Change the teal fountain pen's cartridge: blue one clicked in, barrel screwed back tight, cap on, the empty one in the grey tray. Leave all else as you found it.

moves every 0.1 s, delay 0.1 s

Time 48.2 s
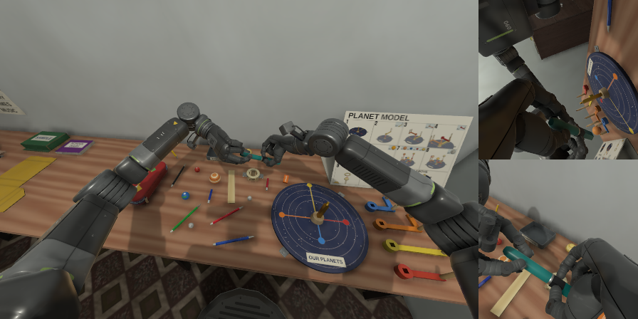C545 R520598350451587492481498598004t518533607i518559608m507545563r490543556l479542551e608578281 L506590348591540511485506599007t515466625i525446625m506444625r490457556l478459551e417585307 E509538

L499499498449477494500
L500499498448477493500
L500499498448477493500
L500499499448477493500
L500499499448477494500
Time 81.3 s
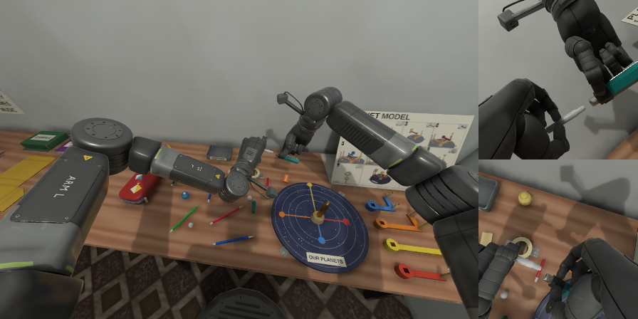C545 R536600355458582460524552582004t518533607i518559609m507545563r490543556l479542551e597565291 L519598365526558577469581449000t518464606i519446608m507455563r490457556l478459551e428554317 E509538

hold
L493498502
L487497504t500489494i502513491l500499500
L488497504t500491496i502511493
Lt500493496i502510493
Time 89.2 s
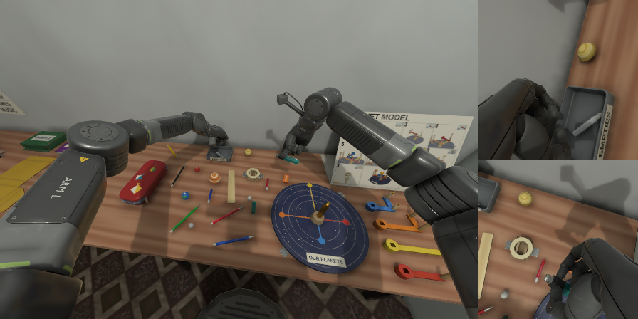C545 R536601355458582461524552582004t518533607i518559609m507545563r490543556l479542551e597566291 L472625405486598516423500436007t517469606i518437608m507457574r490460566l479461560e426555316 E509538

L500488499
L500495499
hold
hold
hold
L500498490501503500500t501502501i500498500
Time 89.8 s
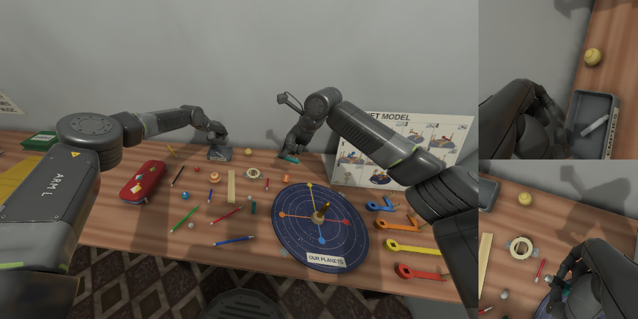C545 R536601355458582460524552582004t518533607i518559609m507545563r490543556l479542551e597566291 L472621404486598516423500436007t517469606i518437608m507457574r490460566l479461560e426550316 E509538

L499497480501507500500
L497495468502512501500
L496495458503516501500e464488485
L496497451503518501500e462489482
L496498449503519501500e463495481
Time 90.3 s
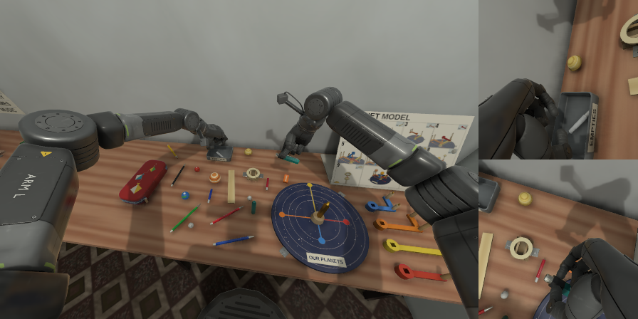C545 R536601355458582460524552582004t518533607i518559609m507545563r490543556l479542551e597566291 L471620393488597521414501448010t518471607i518435608m507457574r490460566l479461560e414546311 E509538

L497499448503520501500e465499480
L497498449503520501500e467501479
L496500448503519501500e469505479
L496503449503519501500e473507480
L497506451503519501500e475508480
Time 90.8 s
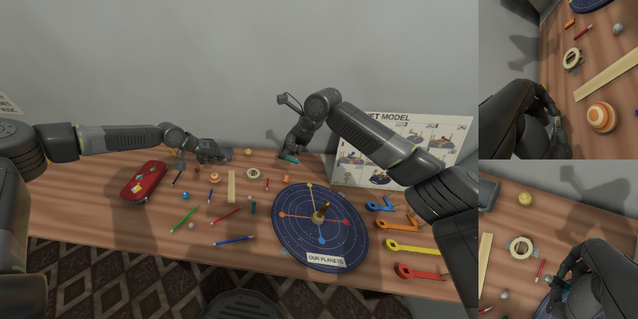C545 R536601355458582460524552582004t518533607i518559609m507545563r490543556l479542551e597566291 L470620368495595530402501480010t518471607i518435608m507457574r490460566l479461560e396544301 E509538

L497509455502518501500e480510483
L497511464501514501500e486510487
L498508476501510501500
L500504487
L501502495500502500500
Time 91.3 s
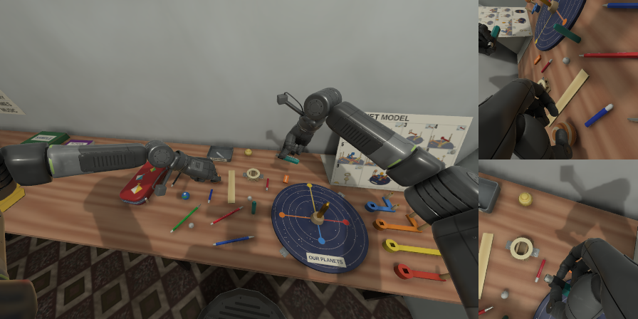C545 R536601356458582461524552582004t518533607i518559609m507545563r490543556l479542551e597566292 L468625348503594535400500508010t518471607i518435608m507457574r490460566l479461560e386549293 E509538

hold
hold
hold
L501504498
L501511499
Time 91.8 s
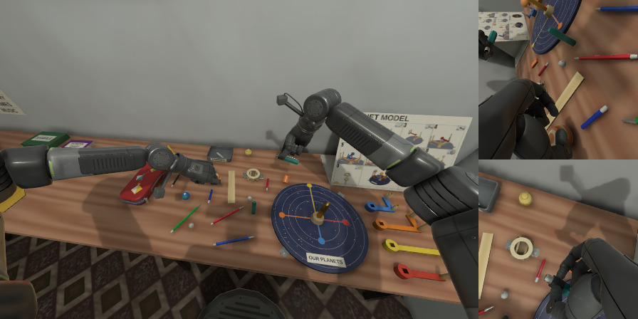C545 R536601356458582460524552582004t518533607i518559609m507545563r490543556l479542551e597566292 L469625347503594535400500509010t518471607i518435608m507457574r490460566l479461560e386549293 E509538

L501521499500499500500
L502526499
L501525499500499500500
L501519499e507507507
L501514499
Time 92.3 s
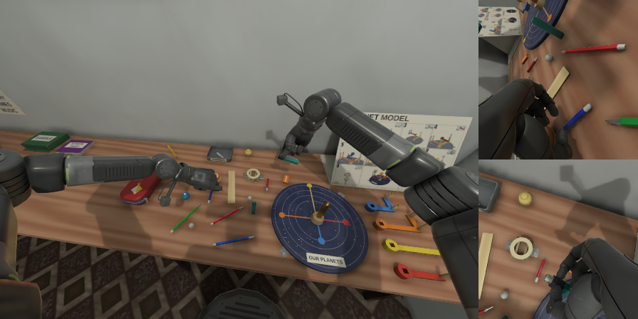C545 R536601356458582460524552582004t518533607i518559609m507545563r490543556l479542551e597566292 L469637347503594534400500507010t518471607i518435608m507457574r490460566l479461560e388554295 E509538

L501512499
L500509499
L500505499
hold
L501500499
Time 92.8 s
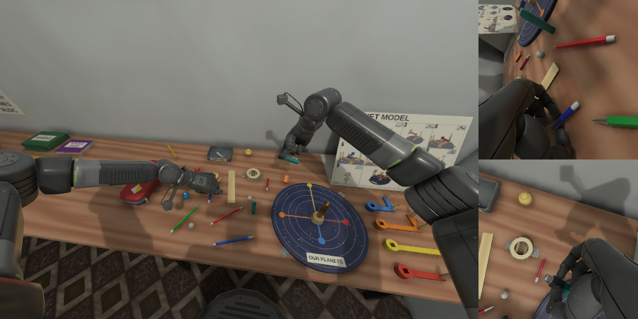C545 R536601356458582461524552582004t518533607i518559609m507545563r490543556l479542551e597566292 L469642347503594534400500507010t518471607i518435608m507457574r490460566l479461560e390556296 E509538

Lt500496500i500503500
Lt499494500i500505500
Li500505500
Lt500497499i501505500
Li500505500
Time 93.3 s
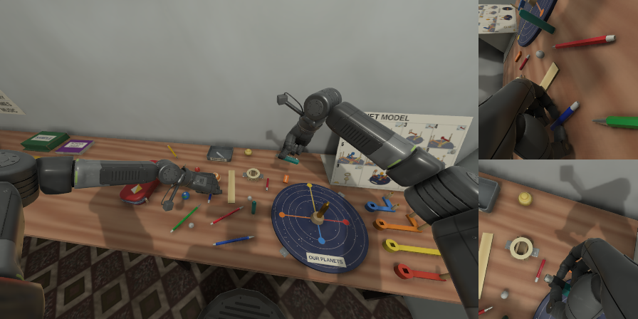C545 R536601356458582461524552582004t518533607i518559609m507545563r490543556l479542551e597566292 L469642347503594534400500507003t517466607i518440608m507457574r490460566l479461560e390556296 E509538

Li500505500
Lt500499500i501505500
Lt500497500i501505499
Lt500501500i500501499
Lt500498498i500502498m500500498r500500499l500500499
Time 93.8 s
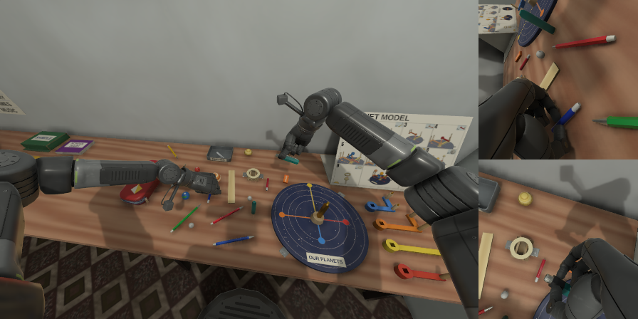C545 R536601356458582461524552582004t518533607i518559609m507545563r490543556l479542551e597566292 L469642347503594534400500507000t518465607i519445608m507457574r490460566l479461560e390556296 E509538

Lt500497497i500503497m500500497r500500497l500500497
Lt501495498i501504498m500500497l501500497
Lt501495498i501505498m500500497r500500497
Lt501497499i501503499m500500497r500500497l501499497
Lm500500497
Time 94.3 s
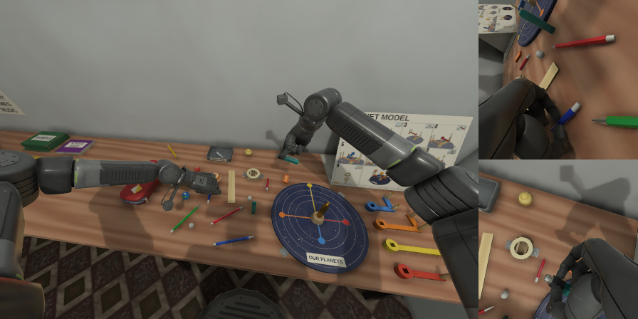C545 R536601356458582460524552582004t518533607i518559609m507545563r490543556l479542551e597566292 L469642347503594534400500507000t518465606i519445608m507457571r490460563l479461557e390556296 E509538

Lm500500497r500499497
L500498499l500499499
L500496499
L501492499
L501489499501499500500
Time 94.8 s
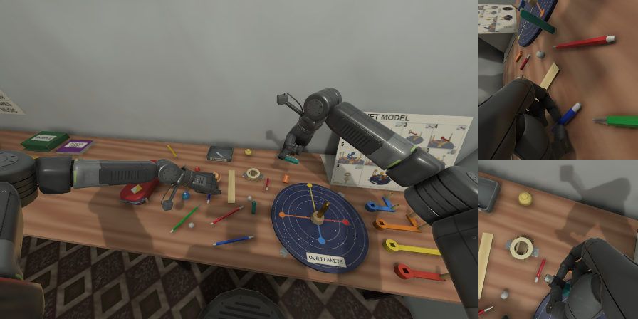C545 R536601356458582460524552582004t518533607i518559609m507545563r490543556l479542551e597566292 L469641347503594534400500507000t518465606i519445608m507456567r490459559l479459554e390556296 E509538

L500484499502497498500
L500479499503494495500
L500474498505490493500e488493487
L501472498506487491500e483498482
L505472499507486489500e483514480
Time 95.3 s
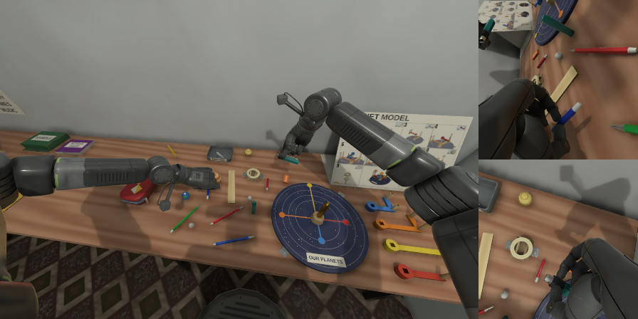C545 R536601356458582460524552582004t518533607i518559609m507545563r490543556l479542551e597566292 L469632347505592540400507497000t518465606i519445608m507456567r490459559l479459554e386552292 E509538

L510475501507486489500e485527481
L514478505507486489500i500502499e492532487
L519481509508485489500i500503499
L523483512508485489500t500496498m500499499r499499499
L524483512508485489500i500504498m500499498l500500499
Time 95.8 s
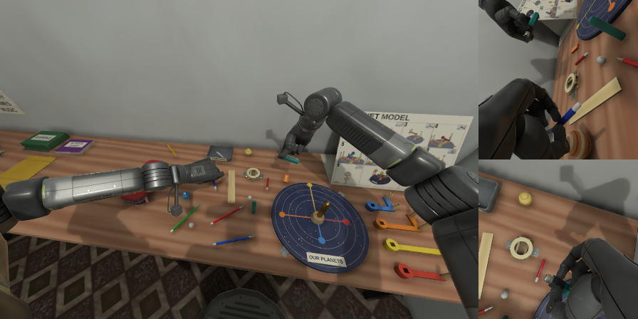C545 R536601356458582460524552582004t518533607i518559609m507545563r490543556l479542551e597566292 L476620350511584553407528475000t518465606i519445608m507456567r490459559l479459554e380564284 E509538

L525482512509484488500t501495498m500499498r500499498l500499498
L525482512509484488500t501494498i501505497m500500497r500499498
L525483512509485488500t501494497i501506497m500500498r500499498l500499498
L525483511509485489500t500495497i501505497m500500498
L525483511508485489500t500494497r500499499
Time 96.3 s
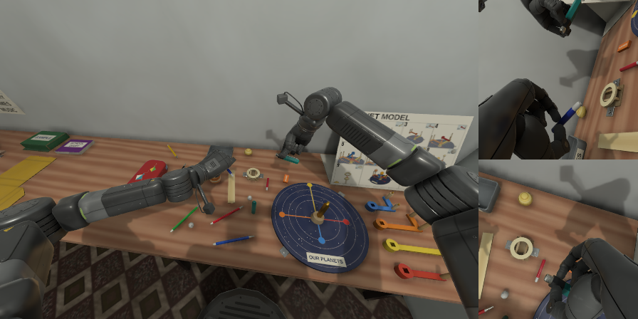C545 R536601356458582461524552582004t518533607i518559609m507545563r490543556l479542551e597566292 L489611358510572568427552456000t518465606i519445608m507455564r490457557l478458551e392587288 E509538

L525483511508485488500i501506497
L525484511508485488500i501505497e539531510
L525485511508484489500t501494497i501506497
L525483511508485490500
L526484511508485489500
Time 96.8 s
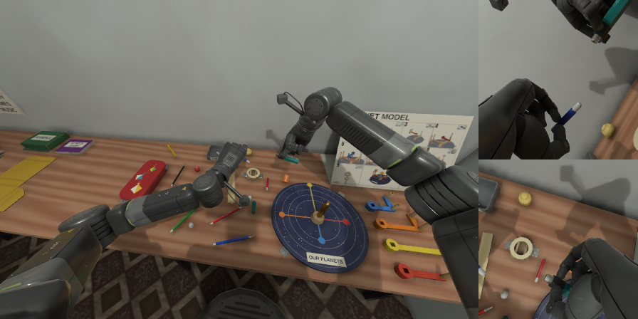C545 R536601356458582461524552582004t518533607i518559609m507545563r490543556l479542551e597566292 L500603364504562578450569448000t518465606i519445608m507455563r490457556l478458551e407600292 E509538

R500498498500501500500 L526485509508486490500t500495497i501505497
R500498497498504498500 L527489504506489492500t500494497
R501497497498505496500 L527491499505492495500t500495497e539508504
L525496494t501497498i501503498e530504504
L521498492501499499500t501497499m500500501r500501501l501501501
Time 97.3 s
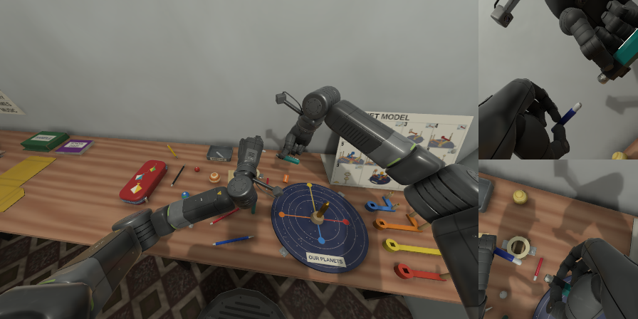C545 R536600355459582461530553580004t518533607i518559609m507545563r490543556l479542551e596565292 L513598368497553585471580448000t518465606i519445608m507455563r490457556l478458551e430610295 E509538

L513500493m500500502r500501502
L507499496t500497499i500502499m500500503l501501502
hold
hold
hold
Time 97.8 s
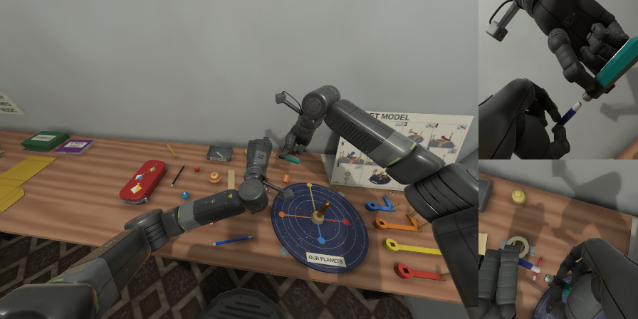C545 R536600355459582461530553579004t518533607i518559609m507545563r490543556l479542551e596565292 L518598365497553585472581448000t518465606i519445608m507455566r490458558l479459553e437611296 E509538

hold
hold
L499499499
L498499499
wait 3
L502499497
L504499495500501499500
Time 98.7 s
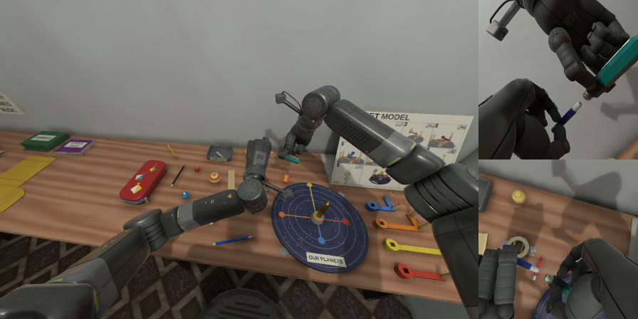C545 R536600355459582461530553579004t518533607i518559609m507545563r490543556l479542551e596565292 L518598365497553585471581448000t518465606i519445608m507455566r490458558l479459553e437611295 E509538

L503499495500502499500
hold
hold
hold
L500500500500502500500
